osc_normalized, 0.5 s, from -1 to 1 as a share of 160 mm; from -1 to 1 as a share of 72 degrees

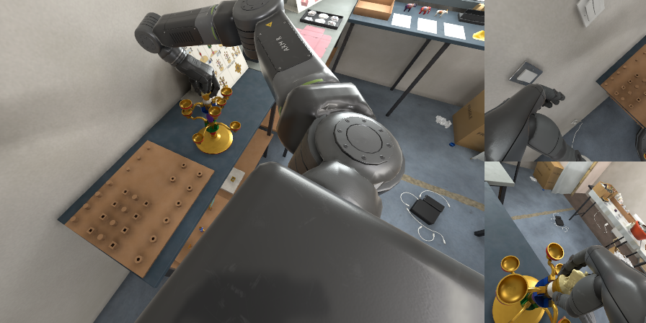R 467 -455 254, -1 -1 -100, -84 -54 1, 22, tips 17 28 124, 23 64 126, 8 65 125, -10 42 56, -22 42 51. L 445 241 541, -26 0 -97, -97 0 26, 96, tips 15 12 123, 21 -106 124, 4 -106 125, -13 -107 122, -28 -104 102. Base. Head -55 57. Camera 35 -59 701, 31 -44 -84, -82 -58 0

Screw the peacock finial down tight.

[-0.002, -0.002, 0.001, 0.000, 0.000, 0.000, 0.49, -0.018, -0.248, 0.113, 0.020, 0.144, 0.052, 0.013, 0.122, 0.056, 0.001, -0.006, 0.000, 0.000, 0.000, 0.000, -0.002, -0.001, 0.001, 0.000, 0.000, 0.000, -1.00, 0.000, 0.000, 0.000, 0.000, 0.000, 0.000, 0.000, 0.000, 0.000, 0.000, 0.000, 0.000, 0.000, 0.000, 0.000, 0.000, 0.000, 0.000, 0.000, 0.000]
